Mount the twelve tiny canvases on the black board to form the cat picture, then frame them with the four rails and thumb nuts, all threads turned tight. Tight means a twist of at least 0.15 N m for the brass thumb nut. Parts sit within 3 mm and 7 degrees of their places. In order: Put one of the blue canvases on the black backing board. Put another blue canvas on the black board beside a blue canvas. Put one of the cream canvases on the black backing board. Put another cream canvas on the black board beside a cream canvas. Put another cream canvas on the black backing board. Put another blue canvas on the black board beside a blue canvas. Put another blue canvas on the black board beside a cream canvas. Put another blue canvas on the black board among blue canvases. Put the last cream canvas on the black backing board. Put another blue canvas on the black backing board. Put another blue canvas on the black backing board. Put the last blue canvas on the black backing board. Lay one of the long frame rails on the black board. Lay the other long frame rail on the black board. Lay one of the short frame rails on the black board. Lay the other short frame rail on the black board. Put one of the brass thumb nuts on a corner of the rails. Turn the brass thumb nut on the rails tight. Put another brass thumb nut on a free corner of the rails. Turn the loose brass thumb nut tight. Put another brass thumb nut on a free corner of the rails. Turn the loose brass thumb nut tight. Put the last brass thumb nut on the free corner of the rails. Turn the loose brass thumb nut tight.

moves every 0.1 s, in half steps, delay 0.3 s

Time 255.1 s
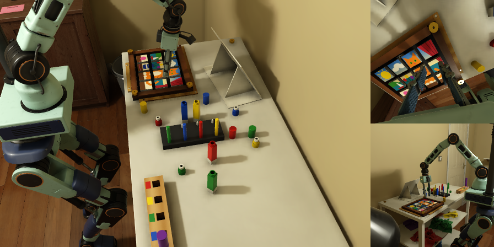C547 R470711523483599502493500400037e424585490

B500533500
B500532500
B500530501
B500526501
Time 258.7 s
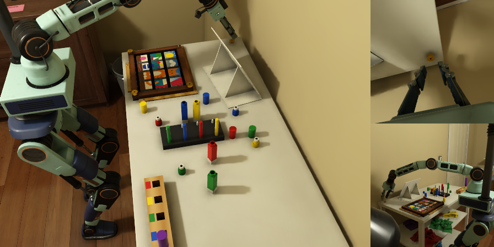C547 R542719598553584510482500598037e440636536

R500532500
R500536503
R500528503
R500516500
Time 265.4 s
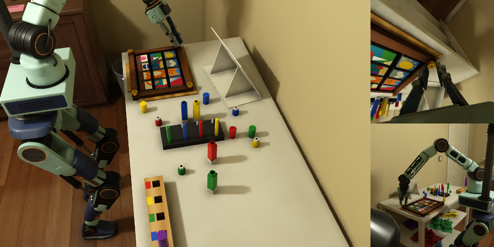C547 R478720584549584477543500590023e404601550

R499508501501500501500
R500506500
hold
hold
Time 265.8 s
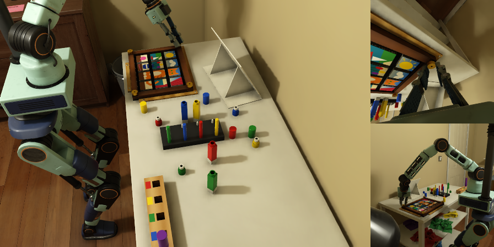C547 R478720584550584478543498590022e404600550

R500500500500500500500
hold
hold
hold
hold
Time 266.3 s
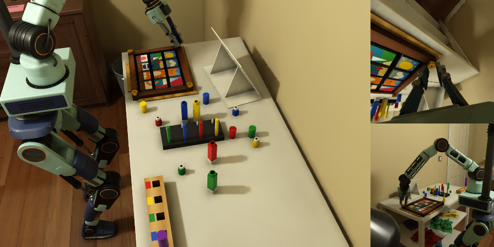C547 R478720584549584478543498590022e404600550

hold
R500500500500500500512
hold
R500502500
hold
R501500501500500503500
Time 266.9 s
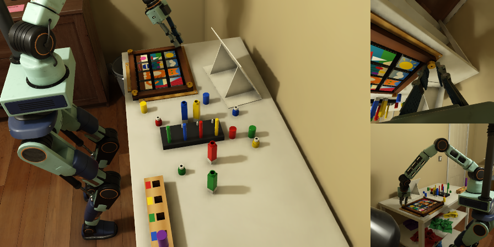C547 R478720584549584478543498590025e404600550

R501500499508500517500
R501502499516500534500
R504502496521502546500
R503502500523502550500
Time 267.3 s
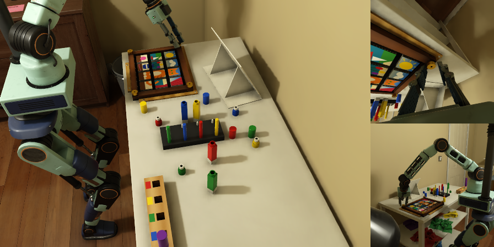C547 R478720585547586479543499590034e405600549

R503500500523500550500
R503500500520492544500
R503500500512460527500
R500500500504424510500
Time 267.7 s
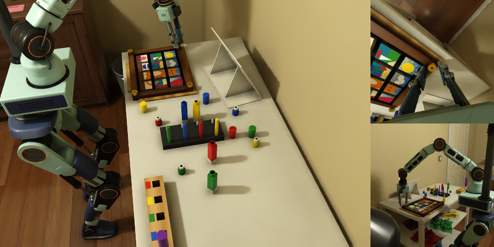C547 R479720584516598492544500590034e421599535

R499500501501406501500
R500502500500402500500
R500502500500402500500
R500500500500410500500
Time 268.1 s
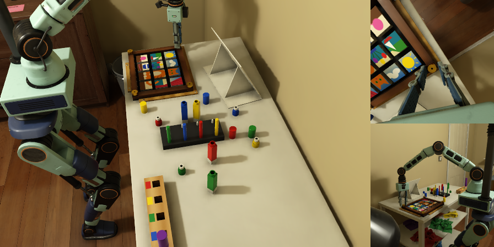C547 R479720584500600500506500600034e433604524

R500500500500444500500
R500500500500480500500
hold
hold
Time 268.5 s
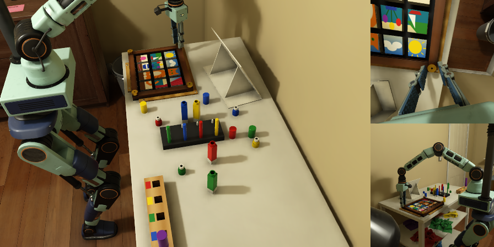C547 R479720584500600500442500581034e437606520

hold
R499498499501500501474
R500498497501496501500
R501498499500490500500
R500500500
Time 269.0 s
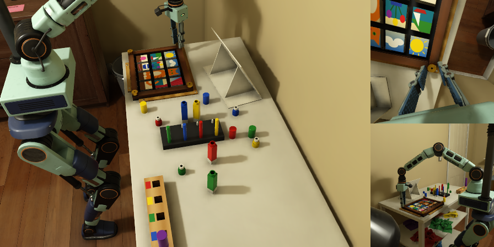C547 R479720584500600500439500579034e438607519

hold
hold
hold
hold
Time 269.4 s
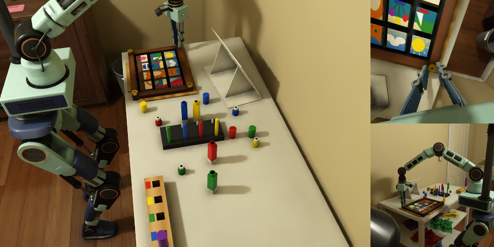C547 R479720584500600500435500576024e438607519

R500500500500548500500
R500502500500596500500
R500502500499612499500
R500502500500614500500
R500502500500614500500
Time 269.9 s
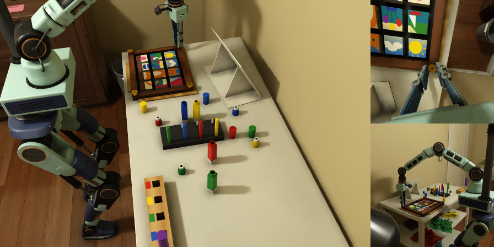C547 R479720584500600500456499590024e438606519

R500502500497614500500
R500502500499612499500e474492533
R500502500499614499500
R500502500497614500500
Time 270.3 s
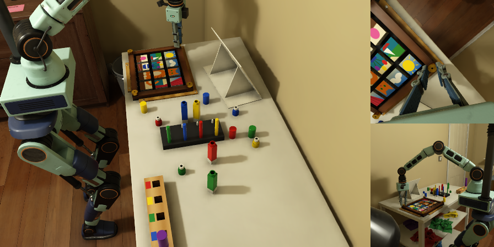C547 R479720584500600501539499592024e433604524

R500502500500614500500
R501502499500614500500
R501502499497612500500
R501502499497614500500
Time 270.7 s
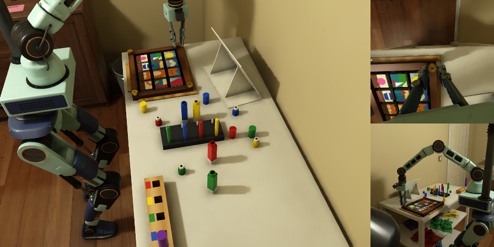C547 R479720584500600500595500530024e428602531

R501502499499614499500
R501502499499614499500
R501502499499614499500
R501502499499614499500e472506532
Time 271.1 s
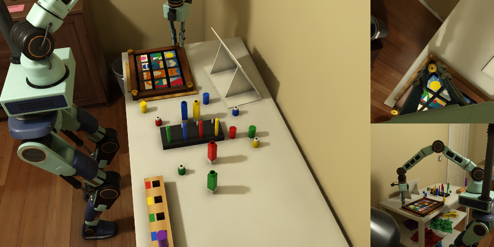C547 R479720584500600500585500447024e423602536

R501502499499616499500
R501502499499614499500
R501500499499614499500
R501500499499612499500
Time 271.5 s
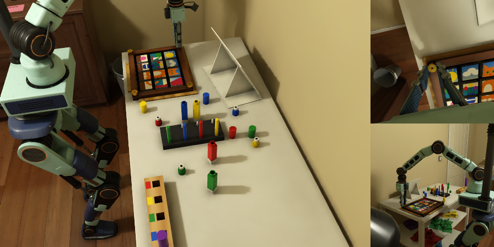C547 R479720584500600500514500401024e418603542

R501500499499614499500
R501500499497612500500
R500500500497614500500
R500500500499614499500
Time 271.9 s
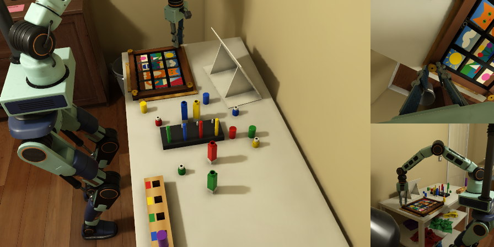C547 R479720584500600500434500425024e413604547

R500500500499614499500e478520526
R500500500500614500500
R500500500499614499500
R500500500499612499500
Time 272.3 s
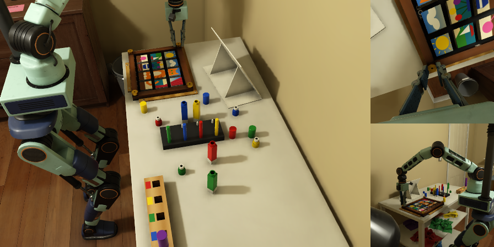C547 R479720584500600500400500501024e409607552

R500500500500608500500
R501500501500572500500
R501500501499532499510
R501500501500506500507
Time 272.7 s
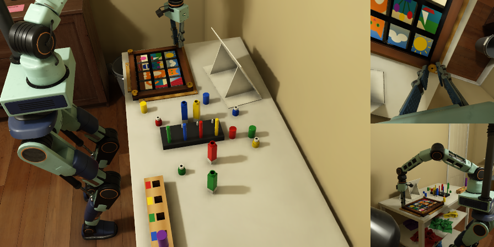C547 R479720584500600500435499576024e405611557

R500500500500488500500e499502501
R499500499500446500500
R500500500500404500500
R501498499500386500500
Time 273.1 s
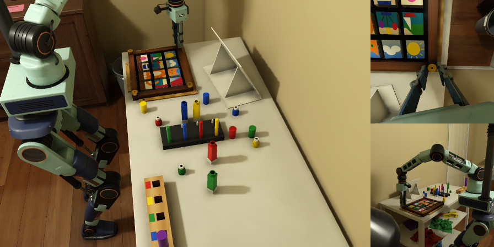C547 R479720584500600500454500589031e404613558

R500500500500382500500
R499500501500382500500
R500500500500382500500e518484481
R500500500500382500500
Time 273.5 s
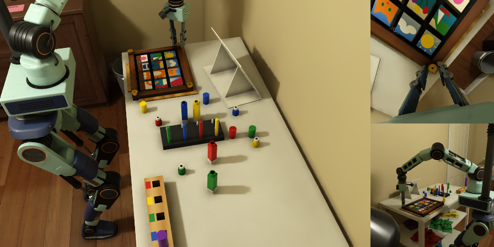C547 R479720584500600500407500538031e406610555

R500500500500382500500
R499500499500382503500
R500498500500384503500
R500500500500384500500
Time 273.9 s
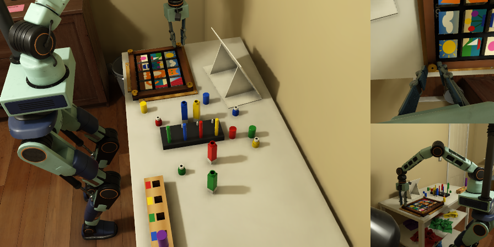C547 R479720584500600500413500451031e410607551

R500500500500382500500
R500500500501384501500e518492478
R500500500501382501500
R499500499500384500500
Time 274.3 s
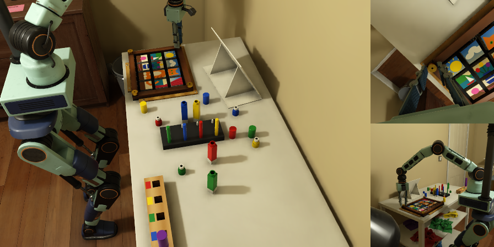C547 R479720584500600500483500401031e415604545

R500498500500384500500
R500498500500384500500
R500500500500384500500
R500502500499382501500
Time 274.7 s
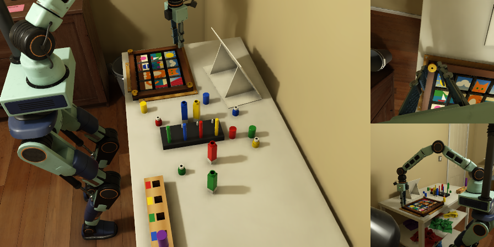C547 R479720584500600500566500425031e419602540

R500500500499384501500
R500500500501384501500
R500500500501382501500
R500500500500382500500
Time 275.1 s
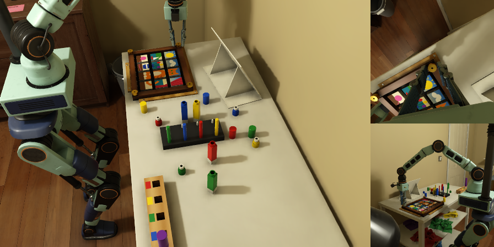C547 R479720584500600500600500504031e425602534

R499500501500382500500
R499500499501382501500e520508478
R499500499501384501500
R499500501500384500500
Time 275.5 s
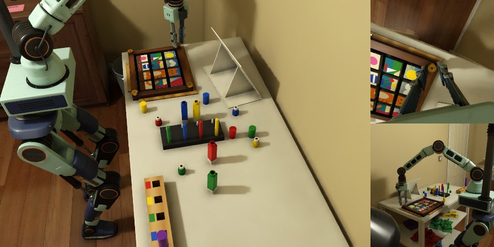C547 R479720584500600500560500580031e430603528

R500500500500382500500
R500500500500382500500
R500500500500390500478
R500500500500428500500
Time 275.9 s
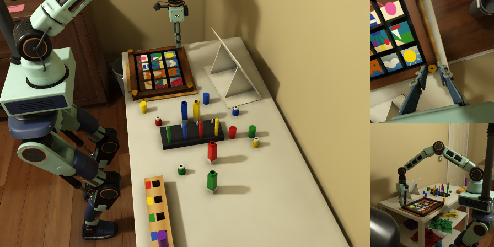C547 R479720584500600500475500597031e435604523

R500500500501466501500
Re509508492
R499500501500498500500
hold
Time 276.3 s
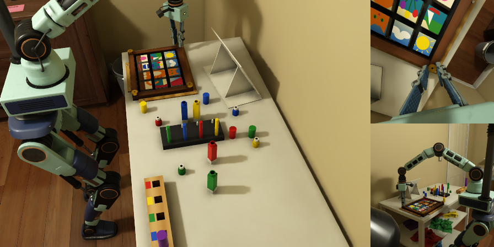C547 R479719584500600500421500561023e439607518

hold
R500500500500550500500
R500500500500600500500
R500500500500618500500
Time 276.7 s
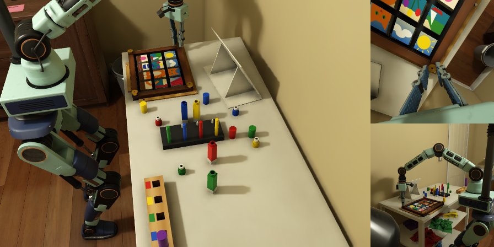C547 R479719584500600500419500559022e440608517

R500500500500618500500
R500500500500618500500
R500500500500618500500
R500500500499616499500
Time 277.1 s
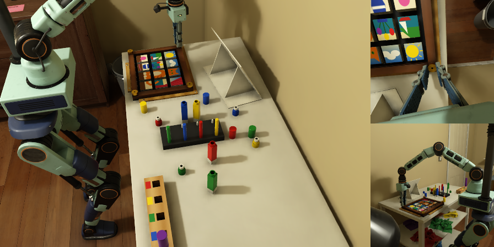C547 R479719584500600500476500597022e437606520

R500500500499618499500
R500500500500618500500
R500500500500618500500
R500500500497618500500
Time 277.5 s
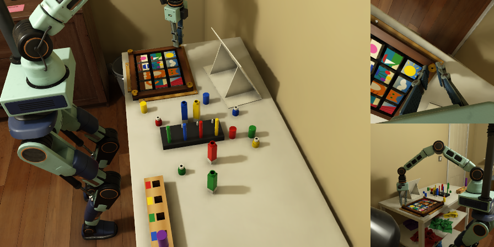C547 R479720584500600501560499580022e432603525

R500500500497618500500
R500500500499620499500
R501500499500616500500
R501500499499618499500
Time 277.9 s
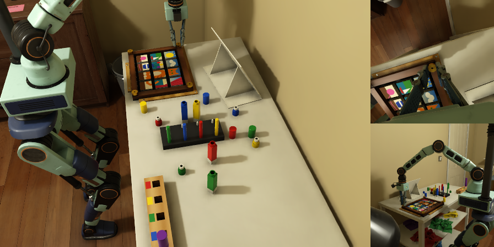C547 R479720584500600500600500502022e427602531

R500500500499618499500e471502533
R500500500499618499500
R500500500499616499500
R500500500499618499500
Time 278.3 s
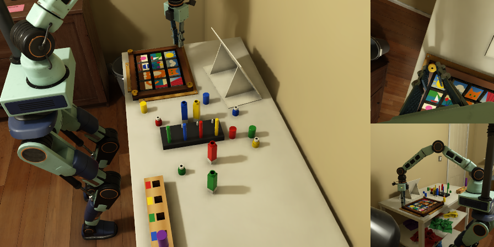C547 R479720584500600500564500423022e422602537

R500500500499616499500
R500500500499616499500
R500500500497618500500
R500500500497616500500
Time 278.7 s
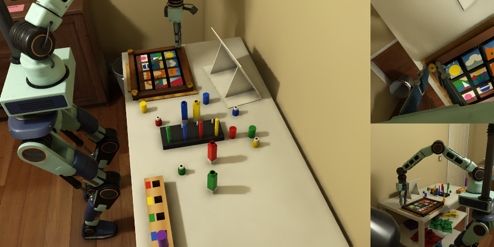C547 R479720584500600500480500402022e417603543

R500500500499618499500
R500500500500618500500
R500500500500620500500e475520529
R500500500499618499500
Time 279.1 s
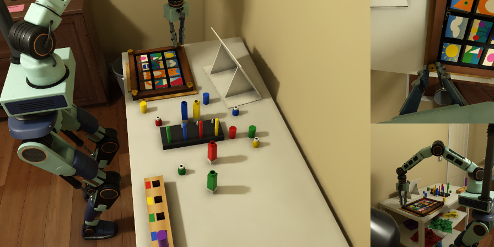C547 R479720584500600500412500453022e412605548

R501500501499616499500
R503500500499616499500
R503500500499612499500
R503500500499572499500
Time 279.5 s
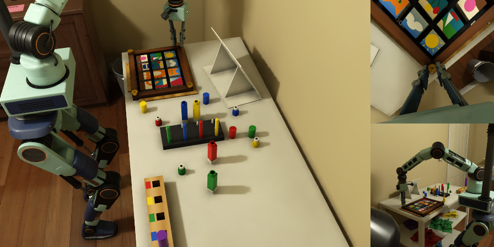C547 R479720584500600500409499540022e407609554

R503500500499532499510
R503498500500508500509
R500500500500488500500
R499500499500444500500
